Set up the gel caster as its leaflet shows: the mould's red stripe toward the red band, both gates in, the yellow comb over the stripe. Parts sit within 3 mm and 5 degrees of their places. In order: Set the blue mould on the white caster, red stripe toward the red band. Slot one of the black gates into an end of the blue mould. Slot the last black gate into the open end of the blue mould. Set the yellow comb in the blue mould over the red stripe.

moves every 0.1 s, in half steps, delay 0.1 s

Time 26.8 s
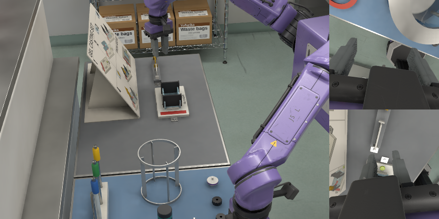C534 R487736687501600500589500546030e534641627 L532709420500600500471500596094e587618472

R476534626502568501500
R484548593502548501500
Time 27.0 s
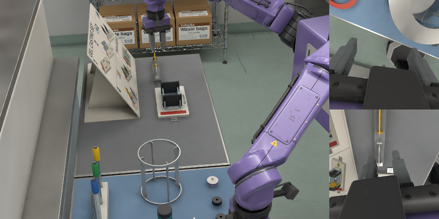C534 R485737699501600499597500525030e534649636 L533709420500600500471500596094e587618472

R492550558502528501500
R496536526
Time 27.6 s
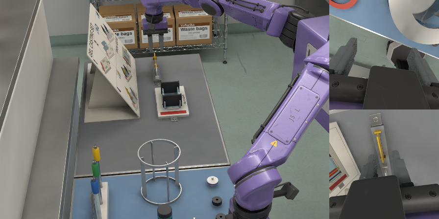C534 R483744708500600500600500509030e536667647 L533709419500600500471500596094e587618472

hold
R492518500500502500500
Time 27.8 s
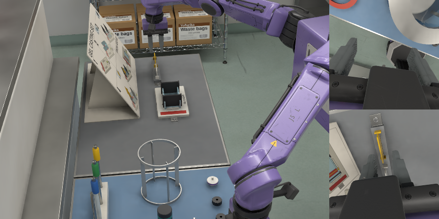C534 R483745709500600500600500509030e536667647 L532709420500600500471500596094e587618472

R487538499
R488554501
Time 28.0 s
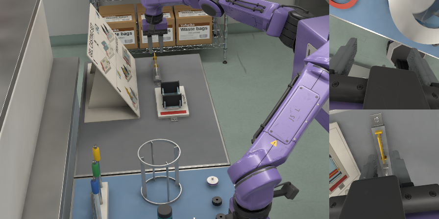C534 R482746708500600500600500508030e536667647 L533709420500600500471500596094e587618472

R494554501
R498538500
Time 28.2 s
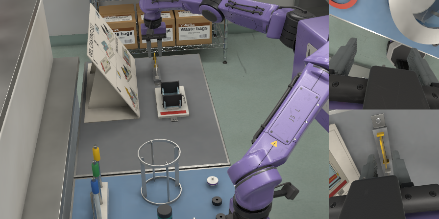C534 R481751708501600500600499508030e536673648 L533709420500600500471500596094e587618472

hold
hold
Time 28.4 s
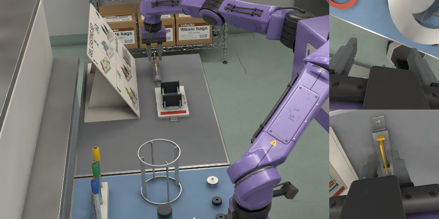C534 R481754709501600500600499508030e536677649 L532709420500600500471500596094e587618472

R500500500500500502470
hold
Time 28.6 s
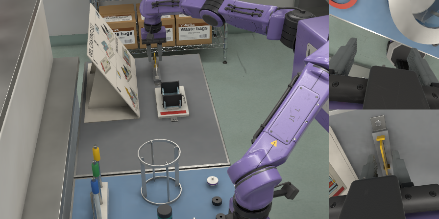C534 R481754708500600500600500508030e536677649 L533709420500600500471500596094e587618472

hold
hold
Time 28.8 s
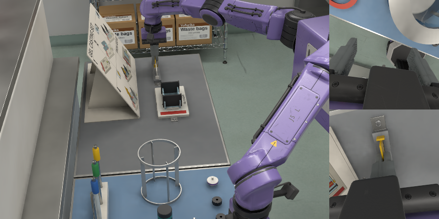C534 R481754709500600500600500508002e536677649 L533709420500600500471500596094e587618472

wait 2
R500476498
R500450498500498500500
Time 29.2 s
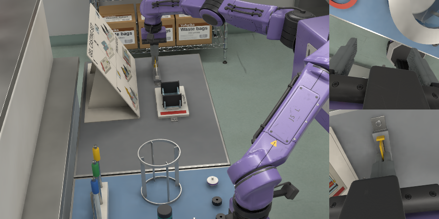C534 R481754709500600500600500508002e536676649 L533709420500600500471500596094e587618472

R500414492500482500500
R505392480500464498500e492404469
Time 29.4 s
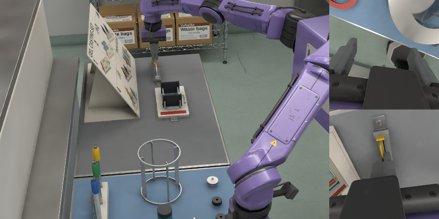C534 R481751709500600500600500508002e536673649 L532709420500600500471500596094e587618472

R512396448500446498500e487376441
R522416414500434498500e489364416
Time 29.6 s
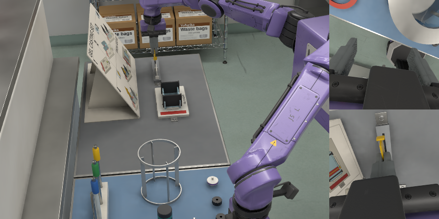C534 R481743707499600500599501516002e535666647 L532709420500600500471500596094e587618472

R529446386500426498500e496366400
R534470372500422498500
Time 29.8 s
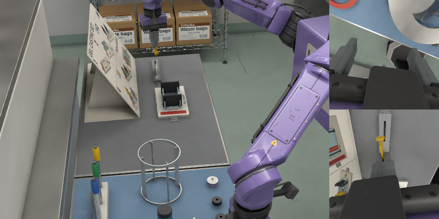C534 R482736702499600500594501533002e534655640 L533709420500600500471500596094e587618472

R534486366500418498500
R534496364500416498500
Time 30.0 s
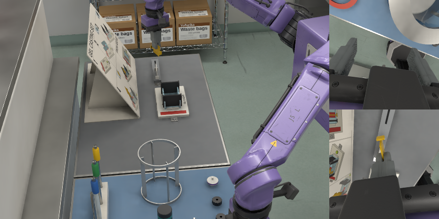C534 R485732691499600500585500553002e534644632 L533709419500600500470500596094e587618472

R534498362500416498500
R533500360500416498500
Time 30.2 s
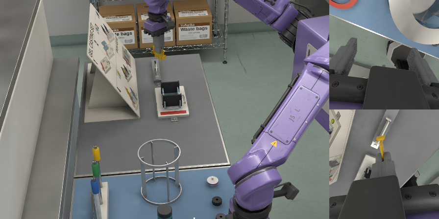C534 R487732680499600500570500572002e536636624 L533709420500600500471500596094e587618472

R533500360500418498500e535440427
R533502360500420498500e538446431
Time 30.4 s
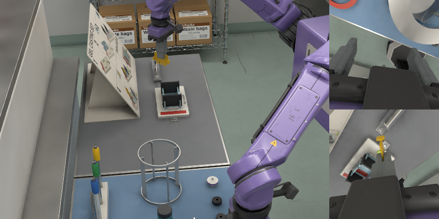C534 R490732669499600500551500586002e539630618 L532709420500600500471500596094e587618472

R533504362500426498500e537454435
R531508369500432498500e535462444
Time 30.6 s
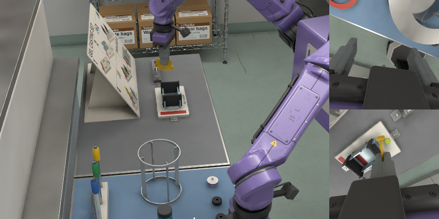C534 R492732657499600501530500595002e542625612 L533709420500600500471500596094e587618472

R527524392500446498500e521478460
R519540419498462499500e504496476
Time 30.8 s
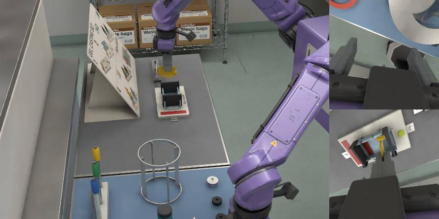C534 R495732646500600501510499600002e545622607 L533709420500600500471500596094e587618472

R511550454498478499500
R505550478
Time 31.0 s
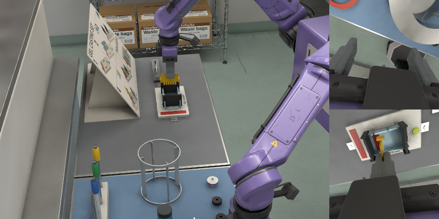C534 R497735638500600501497499600002e546621604 L533709419500600500471500596094e587618472

R502536493
hold
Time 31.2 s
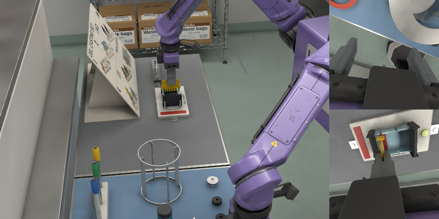C534 R497739636500600500492500600002e544622604 L533709420500600500471500596094e587618472

hold
hold
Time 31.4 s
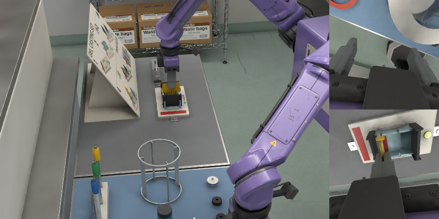C534 R498742636500600500492500600002e543623605 L532709420500600500471500596094e587618472

hold
hold
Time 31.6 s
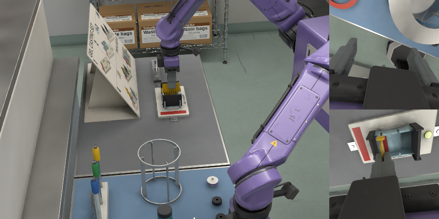C534 R498741635500600500492500600002e543623605 L533709419500600500471500596094e587618472

R500508500
R502516500500502500500
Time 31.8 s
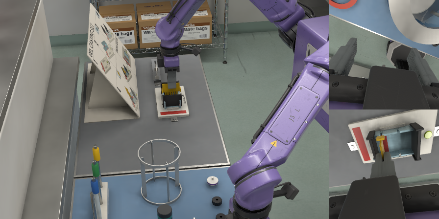C534 R498742636500600500492500600002e543623605 L532709420500600500471500596094e587618472

R502524500
R502530500
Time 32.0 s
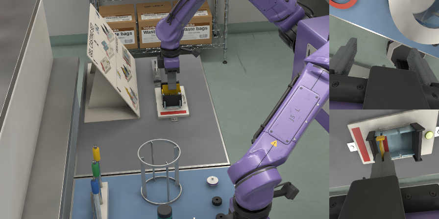C534 R498743635500600500493500600002e543624605 L533709420500600500471500596094e587618472

R500530500
R500528500
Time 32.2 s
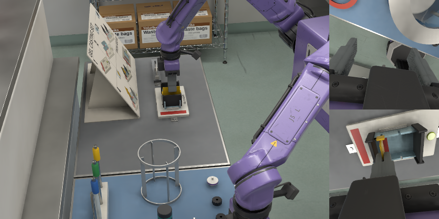C534 R498746635500600500493500600002e542625606 L533709420500600500471500596094e587618472

R500524500
R500522500
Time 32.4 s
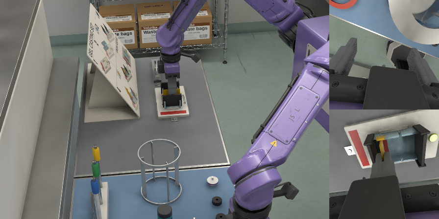C534 R498748635500600500493500600002e540626607 L532709420500600500471500596094e587618472

R500516500
hold
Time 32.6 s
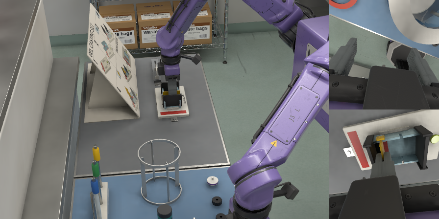C534 R498750635500600500493500600002e539627607 L533709420500600500471500596094e587618472

hold
hold
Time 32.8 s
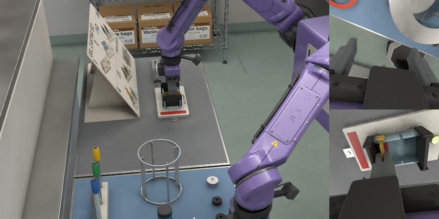C534 R498750635500600500493500600002e539628608 L533709419500600500471500596094e587618472

hold
R500504500500500500510
R500504500500500500508
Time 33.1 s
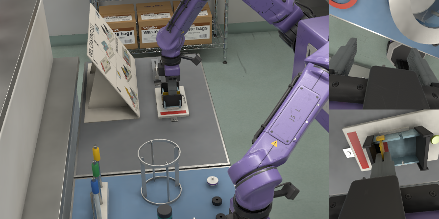C534 R498750635500600500493500600006e539628608 L533709419500600500471500596094e587618472

hold
hold
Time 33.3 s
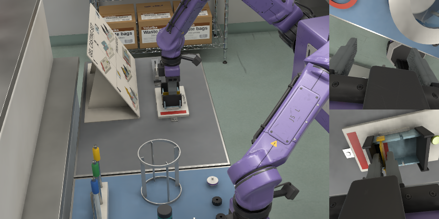C534 R498751635500600500493500600010e539628608 L533709420500600500471500596094e587619472

R502486500
R500464500
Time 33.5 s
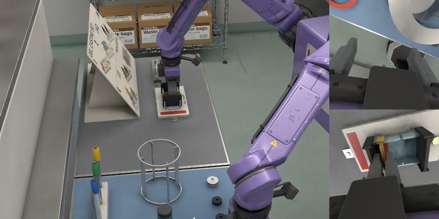C534 R498751635500600500493500600010e539628608 L532709420500600500471500596094e587618472

R501434506
R503404512
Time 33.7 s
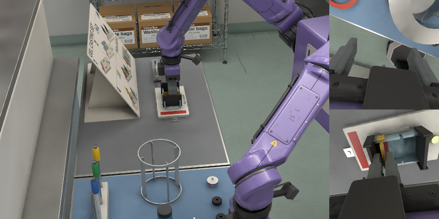C534 R498749635500600500493500600010e540627607 L532709420500600500471500596094e587618472

R508392533500500500540
R514400565500500500540
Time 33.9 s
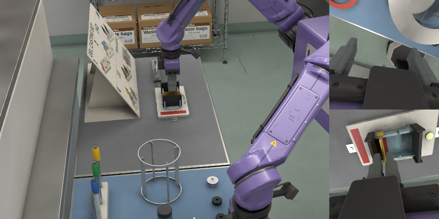C534 R498742636500600500493500600010e544623606 L532709420500600500471500596094e587618472

R519420592500500498540e533474527
R523442610500500498531
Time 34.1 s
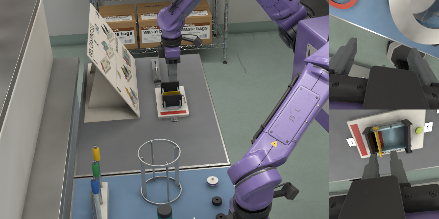C534 R499732640499600500493500600039e548619606 L533709419500600500471500596094e587618472

R522460604
R519474586
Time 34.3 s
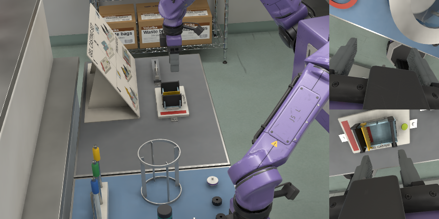C534 R501726651500600499493500600071e551617612 L533709420500600500471500596094e587618472

R514484556
R507492529502500500500
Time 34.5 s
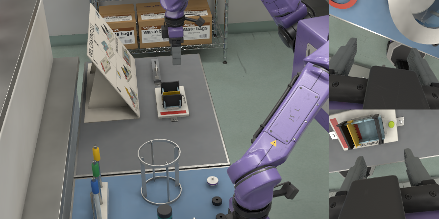C534 R502724657500600499493501600070e552617614 L532709420500600500471500596094e587618472

R503496512
hold
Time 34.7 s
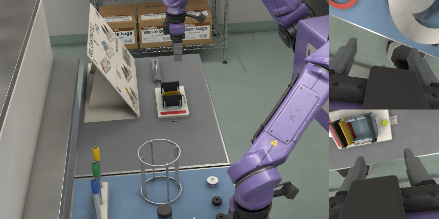C534 R503723660500600499493501600070e552617615 L533709420500600500471500596094e587618472

hold
hold
